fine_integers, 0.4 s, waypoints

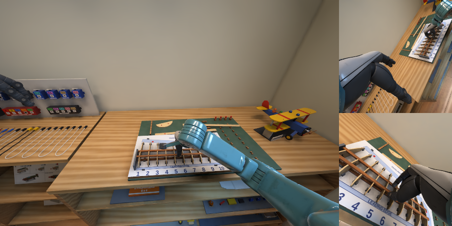R 493 -178 72, 1 5 -100, 95 -31 0, 9, tips 15 29 124, 16 64 126, 6 44 74. L 478 257 368, 0 0 -100, -76 65 0, 96, tips 15 12 123, 21 -106 124, 4 -106 125. Base. Head -19 32. Camera 176 -29 488, 81 -27 -52, -32 -95 0
49317,-17827,7225,-25139,-18325,-600,929,1501,2938,12449,1572,6379,12578,614,4354,7444,47761,25704,36805,13206,-28503,-6,9600,1519,1198,12310,2120,-10567,12424,411,-10621,12529,0,0,0,-3281,5510

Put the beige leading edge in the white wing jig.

56428,-31051,8432,-25370,-18214,-373,975,1515,2949,12447,1562,6425,12581,606,4347,7449,47764,25677,36807,13206,-28503,-9,9600,1519,1198,12310,2120,-10567,12424,411,-10621,12529,2,-22,0,-3265,5514
